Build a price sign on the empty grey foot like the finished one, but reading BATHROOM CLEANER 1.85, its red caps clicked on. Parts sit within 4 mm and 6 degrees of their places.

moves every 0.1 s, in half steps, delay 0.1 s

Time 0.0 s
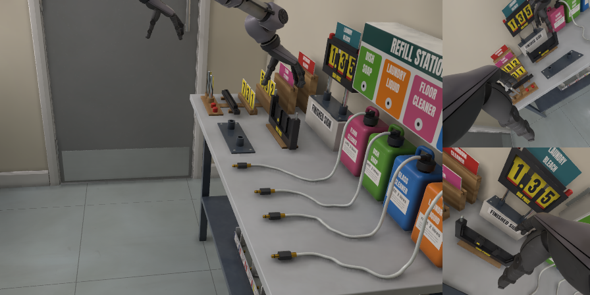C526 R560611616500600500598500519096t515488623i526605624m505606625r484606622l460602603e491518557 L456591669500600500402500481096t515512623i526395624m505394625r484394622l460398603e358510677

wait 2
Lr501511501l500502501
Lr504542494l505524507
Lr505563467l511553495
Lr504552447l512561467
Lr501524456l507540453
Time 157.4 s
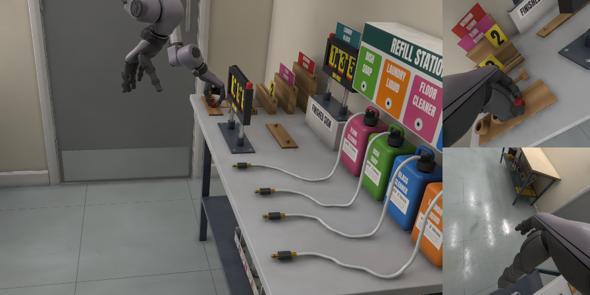C526 R452601554515597482417523550096t515488623i526605624m505606625r484606622l460602603e409515595 L506660687500600500402500481015t515468624i522439625m505439625r489460566l473463559e455549725

L502458498t501489497i500505498m500504498l500500497
L504430496m500505498r500500497
L506408488r500500497l500500498
L508396482t501489497i499506499l500500498
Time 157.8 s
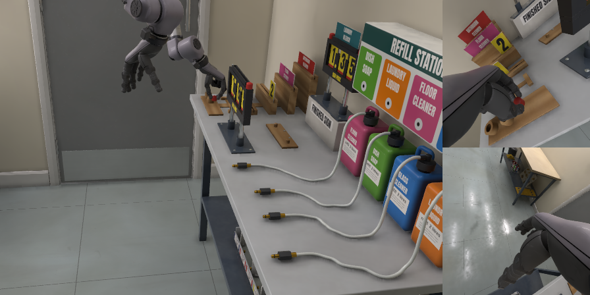C526 R452601554515597482417523550096t515488623i526605624m505606625r484606622l460602603e409515595 L506647686499600500402499481014t515467624i522439625m505439625r489460562l473463556e452544733

L510390476t502487496i499507498m500506497r500500497l500500498
L514392472m500507497l500499498
L516392464r500499497l500499498
L520396458l500499498
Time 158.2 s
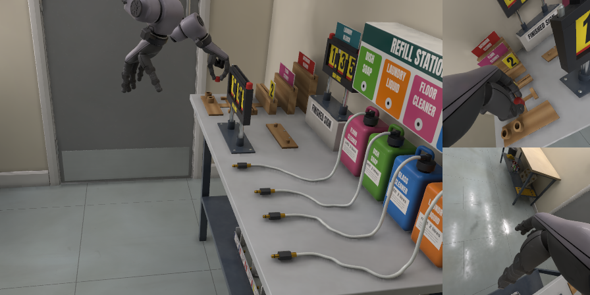C526 R452601554516597482417523550096t515488623i526605624m505606625r484606622l460602603e409515595 L509625680499600500402499481013t515467624i522439625m505439625r489460558l473462553e451538740

L522400450t501486496r500499498l500499498
L524404440
L526412432
L528426426r500499499l500499499
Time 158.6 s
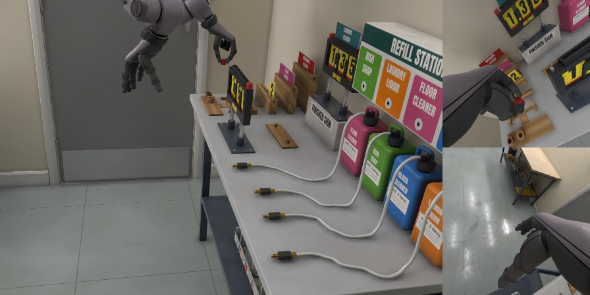C526 R452601554515597482417523550096t515488623i526605624m505606625r484606622l460602603e409515595 L513606669499600499402499481013t515467624i522439625m505439625r488459557l472461551e455541737

L530444424
L526468426
L524488430
L516508446
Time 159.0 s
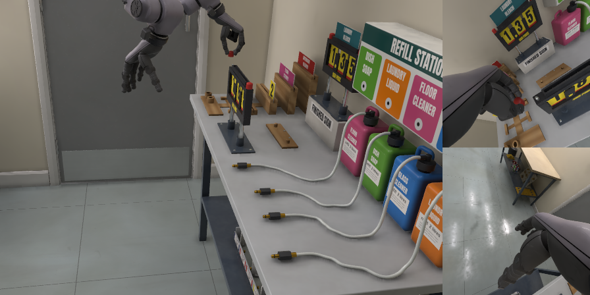C526 R452601554516597482417523550096t515488623i526605624m505606625r484606622l460602603e409515595 L519598654499600500402499481013t515467624i522439625m505439625r488458556l472460551e460550724

L512516464
L506512482
hold
hold
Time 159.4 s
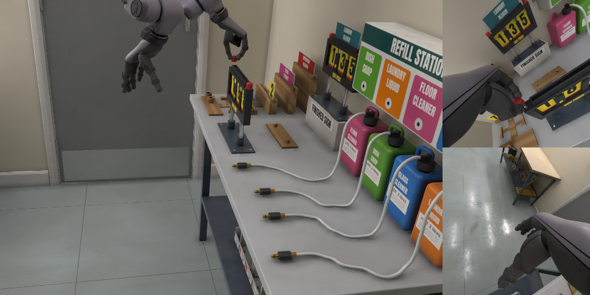C526 R452601554516597482417523550096t515488623i526605624m505606625r484606622l460602603e409515595 L521600649499600500402499481013t515467624i522439625m505439625r488458556l472460551e461552718

hold
L496504498
L494506496500502498500
L494512498
L498516500
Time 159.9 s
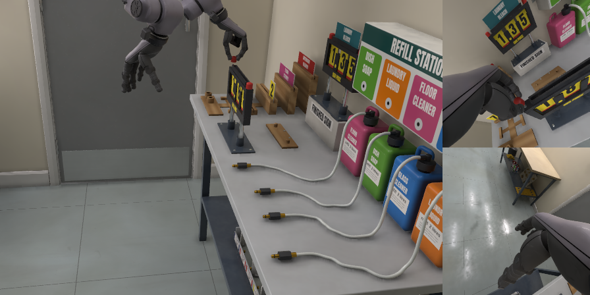C526 R452601554515597482417523550096t515488623i526605624m505606625r484606622l460602603e409515595 L520601648500600500402500482013t515467624i522439625m505439625r488458556l472460551e459552718

L502516502
L502514500
hold
hold
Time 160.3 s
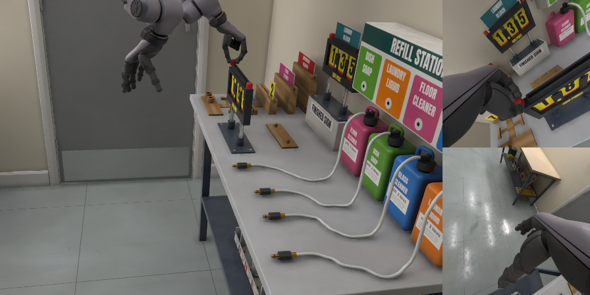C526 R452601554515597482417523550096t515488623i526605624m505606625r484606622l460602603e409515595 L520604649500600500402500482013t515467624i522439625m505439625r488458556l472460551e459552718

L500500498
hold
hold
L498512500t503482494i499509497m500508497l500500501
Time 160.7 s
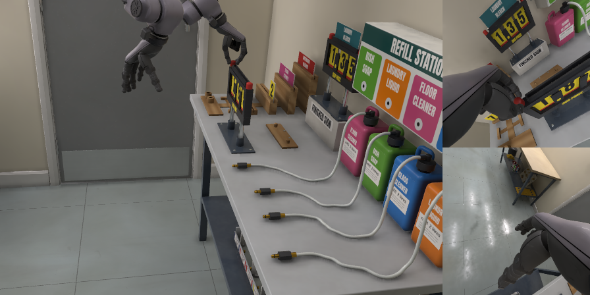C526 R452601554515597482417523550096t515488623i526605624m505606625r484606622l460602603e409515595 L520604648500600500402500482013t515467624i522439625m505439625r488458556l472460551e459552718

L496522500t505468486i499517494m500515493r500500501
L496528500t507457475i498523489m500521488
L494530500i498523489
L492528500t507457475i498524490m500522489r500499500
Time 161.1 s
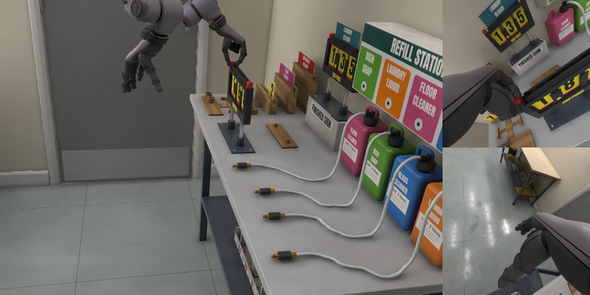C526 R452601554516597482417523550096t515488623i526605624m505606625r484606622l460602603e409515595 L520606648501600500402501482011t515466624i522440625m505439624r488458557l472460551e458553717

L492522500i498522490r500499499
L494510502l500500499
L498496502
L500488502
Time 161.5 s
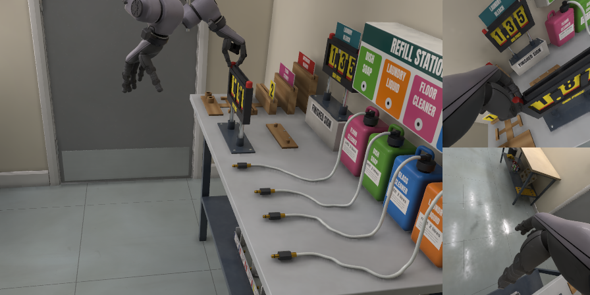C526 R452601554516597482417523550096t515488623i526605624m505606625r484606622l460602603e409515595 L520606648501600500402501482010t515465624i522441625m505439624r488457556l472460551e458553717

L500482502
hold
L502492502
hold
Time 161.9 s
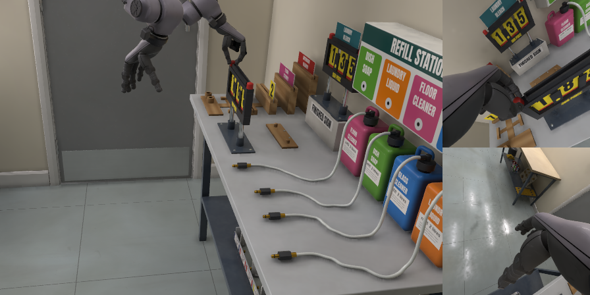C526 R452601554515597482417523550096t515488623i526605624m505606625r484606622l460602603e409515595 L520604648500600500402500482011t515466624i522441625m505439625r488457556l472460550e459553718

L500496502
hold
Lt504466483i499517493m500517491
L500504500t501487496i500506498m500506498
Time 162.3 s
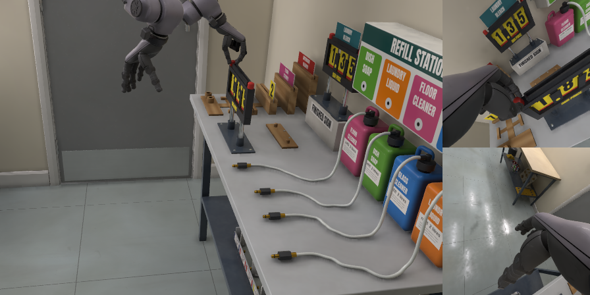C526 R452601554515597482417523550096t515488623i526605624m505606625r484606622l460602603e409515595 L520604648500600500402500482011t515466624i522440625m505439625r488457556l472460550e459552718

L500510500t500501500i500499500m500499500
L500508500
hold
L500500500t500500499i500499500m500499500
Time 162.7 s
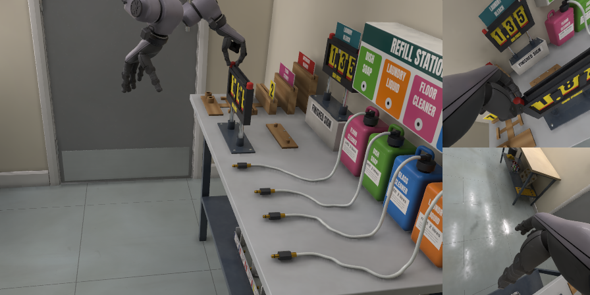C526 R452601554515597482417523550096t515488623i526605624m505606625r484606622l460602603e409515595 L520606648500600500402500482016t515468624i522438625m505437625r488457556l472460550e458553717

Lt500502500i500497500m500497500
Lt500507500i501493500m500493500r500501503l500501503
Lt500509500i501489500m500490500r500502506l500501504
Lt500507500i501493500m500494500r500503507l500501504
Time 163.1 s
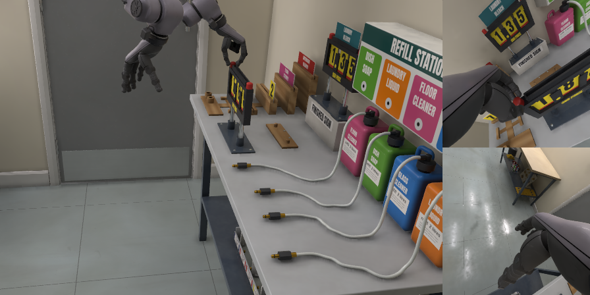C526 R452601554515597482417523550096t515488623i526605624m505606625r484606622l460602603e409515595 L520606648500600500402500482024t515472624i522434625m505433625r488458557l472461552e458553717

Lt500503500i500498500m500499500r500502506l500501505
Lr500501504l500501504
Lr500500503l500501504
Lt500499500
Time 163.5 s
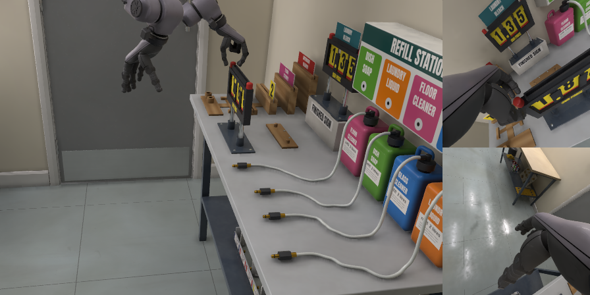C526 R452601554515597482417523550096t515488623i526605624m505606625r484606622l460602603e409515595 L520606648500600500402500482033t515477624i523429625m505429625r489460565l473462558e458553717

L500486500t500496500i500503500m500504500
L500468500t500496500i500504500m500505500
L508456502t500496500i500504500m500505500
L518454506t500496500i500504500m500505500
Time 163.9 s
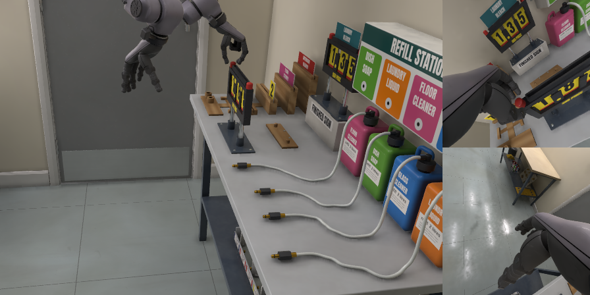C526 R452601554515597482417523550096t515488623i526605624m505606625r484606622l460602603e409515595 L520602648500600500402500482026t515474624i522433625m505434625r489460566l473462559e459552718

L542460514i500504500m500503500
L564472522502502498500t500499500i500501500m500501500
L590484533t501488497i500506499m500506498r500500499l500500499
L602496541502502496500t500499500i500501500m500501500r500500501l500500501
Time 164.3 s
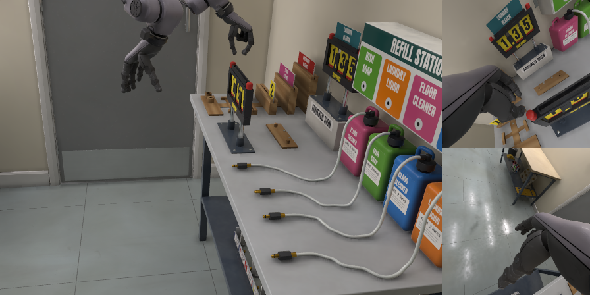C526 R452601554516597482417523550096t515488623i526605624m505606625r484606622l460602603e409515595 L530594652501600500402501483019t515471624i522436625m505437625r489460566l473462559e479547726

L610504545500502496500t500496499i500502499m500503499r500500499l500501500
L612510545500502498500t499504502i500498501m500497501r500500501l500500501
L608512545500502498500
L610516549500502498500
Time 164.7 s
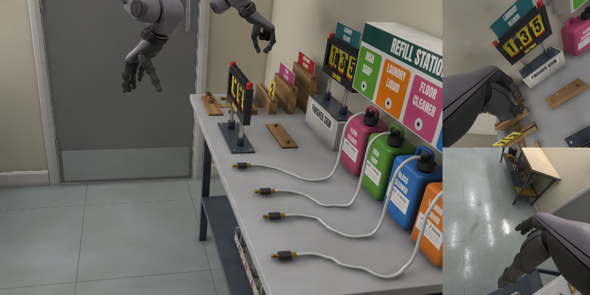C526 R452601554516597482417523550096t515488623i526605624m505606625r484606622l460602603e409515595 L552596661503600500401503484014t515468624i522438625m505439625r489460566l473463560e509525735

L606518553500504498500t500501500
L606518557
L602518559500502496500
L600520565500502496500
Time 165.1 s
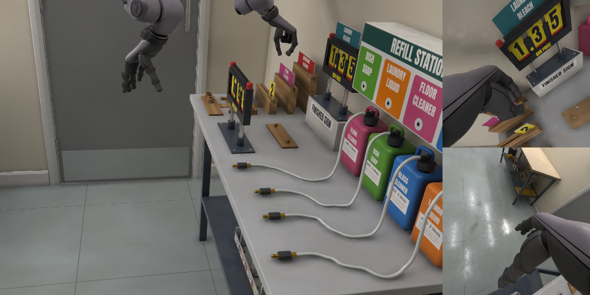C526 R452601554516597482417523550096t515488623i526605624m505606625r484606622l460602603e409515595 L573599672504600500401504486017t515469624i522437626m505437625r489460566l473462560e526506733

L594520571
L588518576500502496500
L578516586500502496500
L565516598502502496500
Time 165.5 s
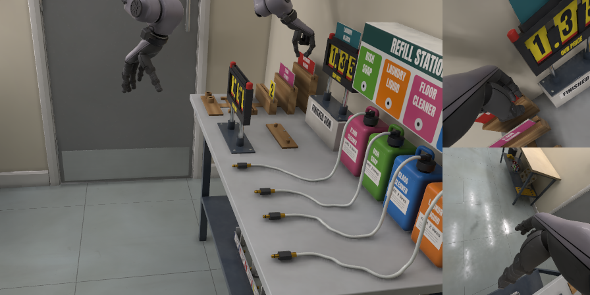C526 R452601554516597482417523550096t515488623i526605624m505606625r484606622l460602603e409515595 L592603686506600500401506487017t515469624i522437626m505437625r489460566l473462560e529502732

L547512604502504496500
L527510604
L511508590
L502506566
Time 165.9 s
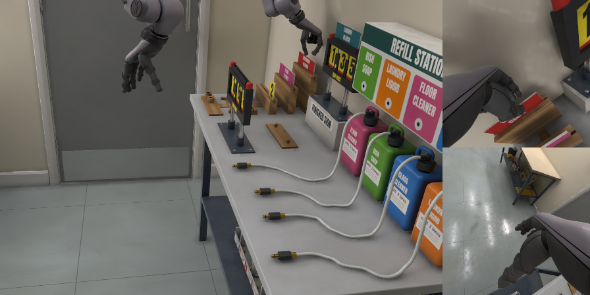C526 R452601554516597482417523550096t515488623i526605624m505606625r484606622l460602603e409515595 L601606707508600501401508489017t515469624i522437626m505437625r489460566l473462560e527499736

L498504534
L498500512
hold
L500500500
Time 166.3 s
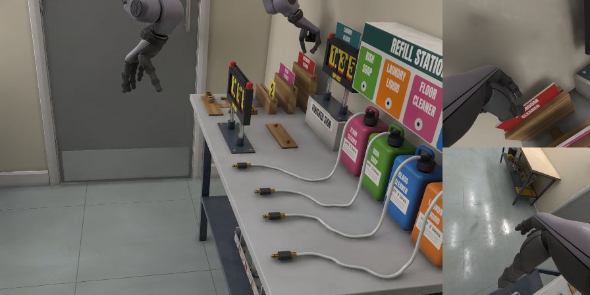C526 R452601554515597482417523550096t515488623i526605624m505606625r484606622l460602603e409515595 L601606713508600501401508489017t515469624i522437626m505437625r489460566l473462560e527498737

hold
hold
L502514500
L502534500t500499500i500502500m500501500
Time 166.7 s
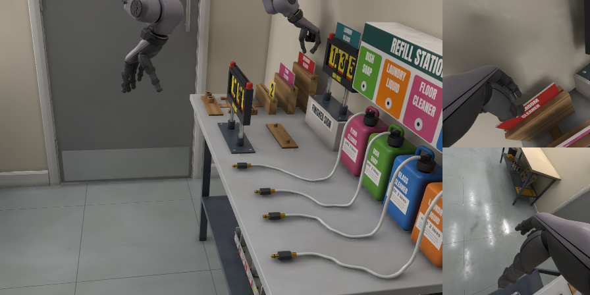C526 R452601554515597482417523550096t515488623i526605624m505606625r484606622l460602603e409515595 L601606713508600501401508489017t515469624i522437626m505437625r489460566l473462560e526500737

L498550500t500496500i500505500m500504500
L498548500t500495500i499506500m500505500
L500534500t500495500i499506500m500505500
Lt500495500i499507500m500505500
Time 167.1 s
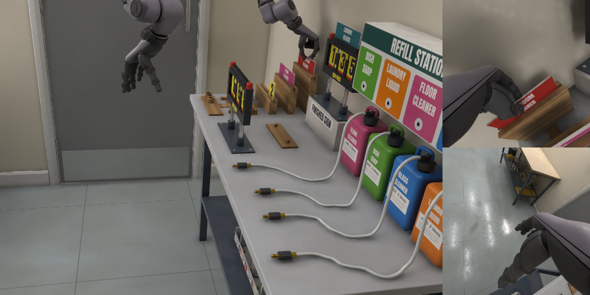C526 R452601554515597482417523550096t515488623i526605624m505606625r484606622l460602603e409515595 L601615713508600501401508489009t515465624i521442626m505441625r489460566l473462560e518515736

L500502500t500495500i499507500m500505500
Lt500495500m500505500
Lt500498499m500501499
Lt501490496i499507497m500503498r500500498l500500498
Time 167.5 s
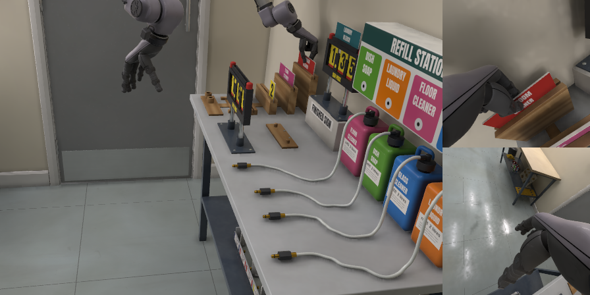C526 R452601554516597482417523550096t515488623i526605624m505606625r484606622l460602603e409515595 L601616713508600501401508489001t515463625i521446627m505447626r489460566l473462560e518515736

Lt502482492i499511495m500506496r500500497
L500486500t503477491i499513495m500508496l500500497
L500466500t503479492i499513495r500500497
L500456496i499514494m500508496r500500497l500500498
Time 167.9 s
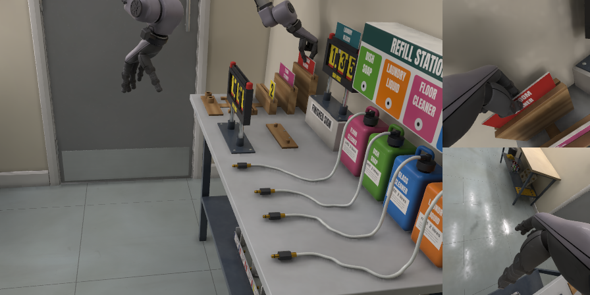C526 R452601554515597482417523550096t515488623i526605624m505606625r484606622l460602603e409515595 L601615713508600501401508489000t515461624i521447626m505447624r489460564l473462557e520511737

L494460488l500500498
L482472466r500500497l500500498
L468478442
L456486420r500499497l500499498
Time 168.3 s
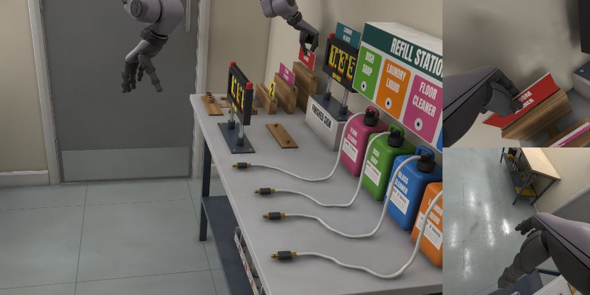C526 R452601554516597482417523550096t515488623i526605624m505606625r484606622l460602603e409515595 L599607709508600501401508489000t515461624i521447626m505447624r489460560l473462555e526499736

L447490408
L441492400
L439490400r500499498l500499498
L435486400
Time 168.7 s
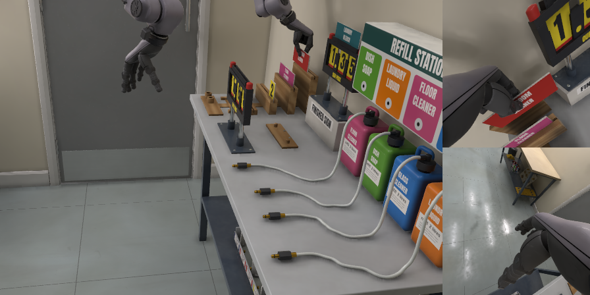C526 R452601554515597482417523550096t515488623i526605624m505606625r484606622l460602603e409515595 L588605690508600501401508489000t515461624i521447626m505447624r488459558l473461553e526502735

L433482402
L433476404
L433472406
L429470408
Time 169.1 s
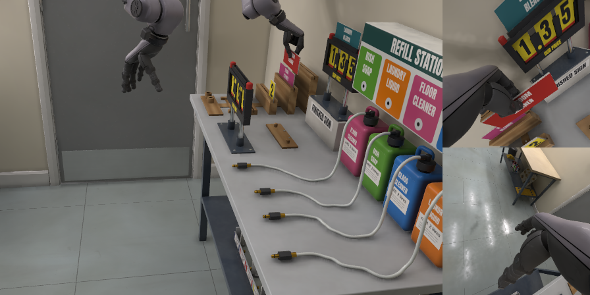C526 R452601554515597482417523550096t515488623i526605624m505606625r484606622l460602603e409515595 L574601670508600501401508489000t515461624i521447626m505447624r488458556l472461552e519516734

L427468410
L425466412
L424464416
L420464418
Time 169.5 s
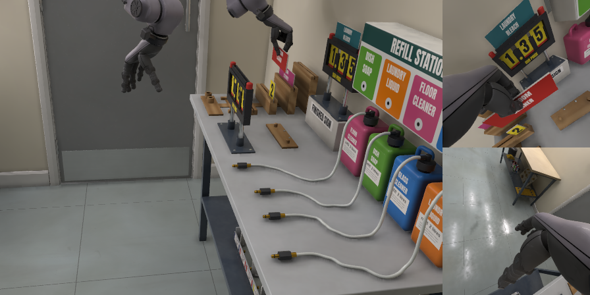C526 R452601554515597482417523550096t515488623i526605624m505606625r484606622l460602603e409515595 L559594652508600501401508489000t515461624i521447626m505447624r488458556l472461552e504537725

L420468420
L416474418
L414482420
L414494422
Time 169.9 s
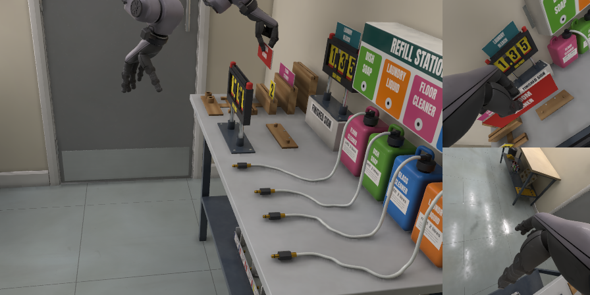C526 R452601554515597482417523550096t515488623i526605624m505606625r484606622l460602603e409515595 L543587635508600501401508489000t515461624i521447626m505447624r488458556l472461552e481555705

L418508428
L434518444
L452520460
L476516480
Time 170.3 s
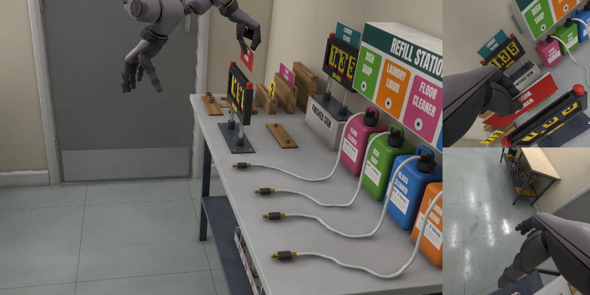C526 R452601554515597482417523550096t515488623i526605624m505606625r484606622l460602603e409515595 L527589622508600501401508489000t515461624i521447626m505447624r488458556l472461552e461559689

L492508492
L500502500
hold
hold
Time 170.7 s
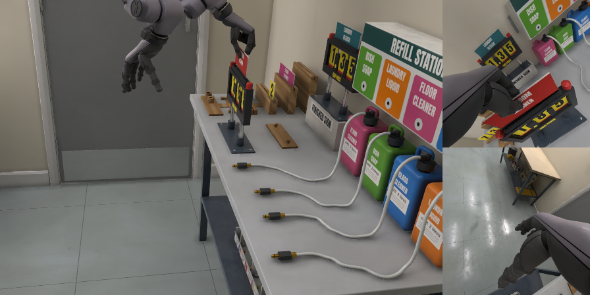C526 R452601554515597482417523550096t515488623i526605624m505606625r484606622l460602603e409515595 L525590620508600501401508489000t515461624i521447626m505447624r488458556l472461552e460559688

hold
L502502500500496500500
L502504500500494498500
L502504500500494498500
L500506500
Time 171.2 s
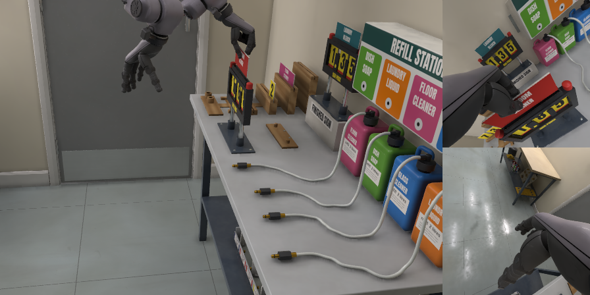C526 R452601554516597482417523550096t515488623i526605624m505606625r484606622l460602603e409515595 L526591620508600501401509487000t515461624i521447626m505447624r488458556l472461552e460559688

L500514500
L500520500
L500520500
L500512500
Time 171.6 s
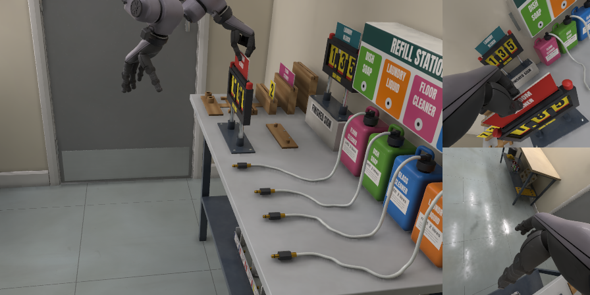C526 R452601554515597482417523550096t515488623i526605624m505606625r484606622l460602603e409515595 L526594620509600501401509486000t515461624i521447626m505447624r488458556l472461552e460559688

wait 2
L500500500
Lt503482492i499512495m500507496r500499500l500499499
L500506500t501492497i500505498m500503498
L500512500t500501500i500499500m500499500r500501500l500501500
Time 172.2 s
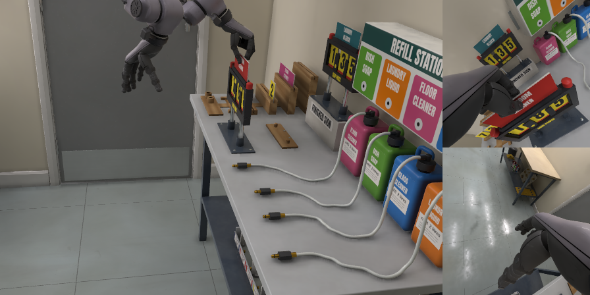C526 R452601554515597482417523550096t515488623i526605624m505606625r484606622l460602603e409515595 L526595620509600501401509486000t515461624i521447626m505447624r488458556l472460551e460559688

L500512500r500501500l500501501
Lm500499500
Lt500501500i500499500m500499500
Lt500502500i500498500m500498500
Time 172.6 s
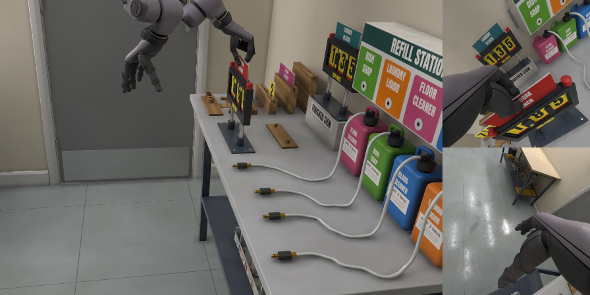C526 R452601554515597482417523550096t515488623i526605624m505606625r484606622l460602603e409515595 L526597620509600501401509486002t515463624i521445626m505445625r488458556l472461552e460559689

Lt500506500i501494499m500495500r500500502l500500501
Lt500507500i501491499m500493500r500501505l500501504
Lt500504500i501493500r500501505l500501505
Lm500496501r500501506l500501505
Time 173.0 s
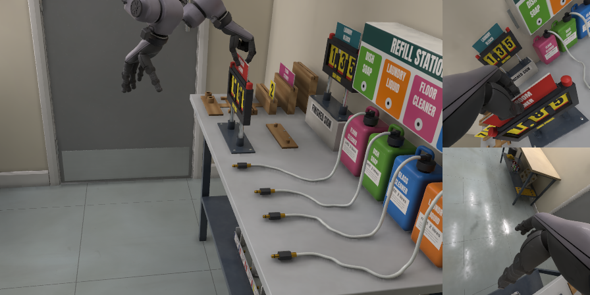C526 R452601554515597482417523550096t515488623i526605624m505606625r484606622l460602603e409515595 L526597620509600501401509486014t515469624i522439625m505440624r488459559l473461554e460559689

L500486500r500501505l500501504
L500464500i500501500
L498444504r500500502
L496434510r500500501
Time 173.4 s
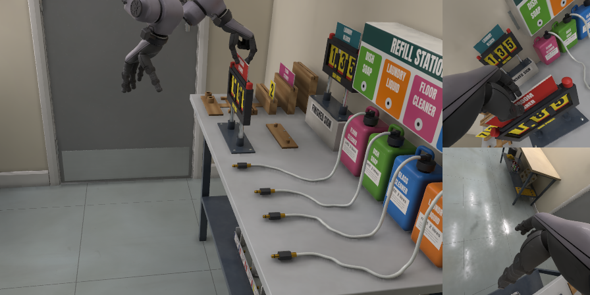C526 R452601554516597482417523550096t515488623i526605624m505606625r484606622l460602603e409515595 L526592620509600501401509486017t515469624i522437626m505437625r489460565l473463559e460559688

L492438528t500504500i500496500m500496500
L486448548t500507500i501493500m500493500
L480460572t500510500i501490500m500490500
L474464586t500511500i501489500m500489500
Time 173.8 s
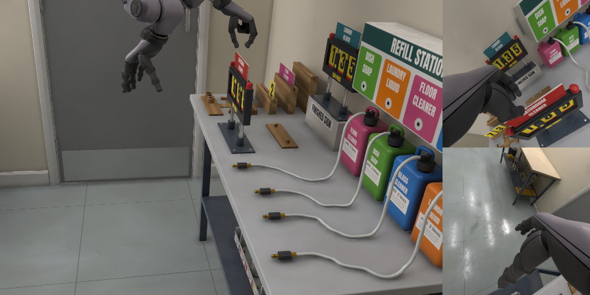C526 R452601554516597482417523550096t515488623i526605624m505606625r484606622l460602603e409515595 L523580627509600501401509486026t515474624i522432626m505432625r489460566l473463559e457558694

L478470576t500511500i501490500m500490500
L484478556
L492488530
L496496512
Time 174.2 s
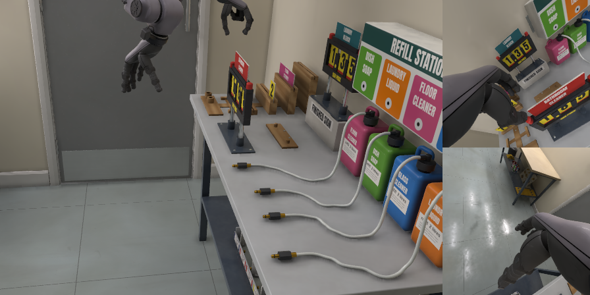C526 R452601554515597482417523550096t515488623i526605624m505606625r484606622l460602603e409515595 L519575641509600501401509486049t514485624i523421626m505421625r489460566l473463559e454556705

hold
hold
hold
hold
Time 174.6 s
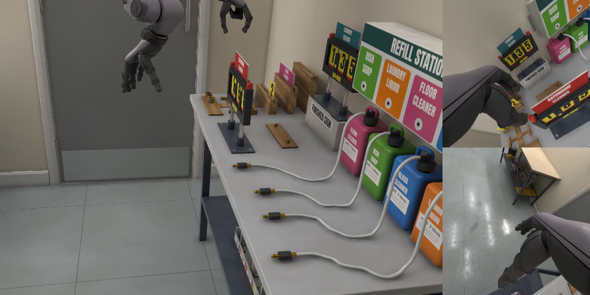C526 R452601554515597482417523550096t515488623i526605624m505606625r484606622l460602603e409515595 L519575642509600501401509486050t514486624i523421626m505421625r489460566l473463559e454556706

hold
hold
hold
hold
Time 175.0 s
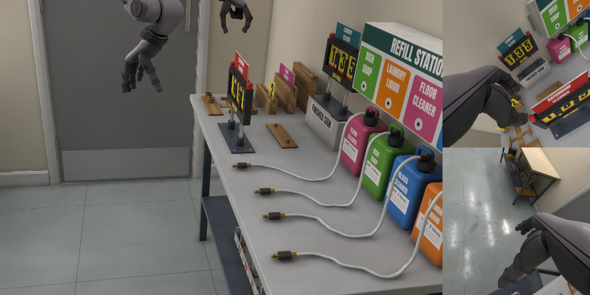C526 R452601554515597482417523550096t515488623i526605624m505606625r484606622l460602603e409515595 L519575642509600501401509486050t514486624i523421626m505421625r489460566l473463559e454556706

hold
hold
hold
hold
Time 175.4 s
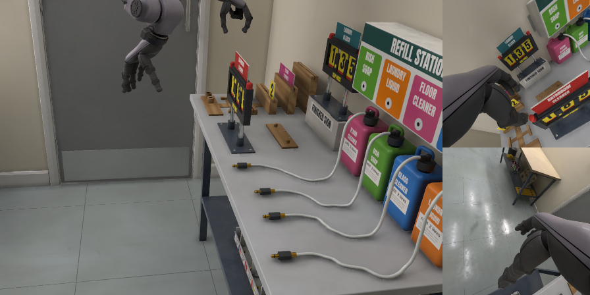C526 R452601554515597482417523550096t515488623i526605624m505606625r484606622l460602603e409515595 L519575642509600501401509486050t514486624i523421626m505421625r489460566l473463559e454556706

done
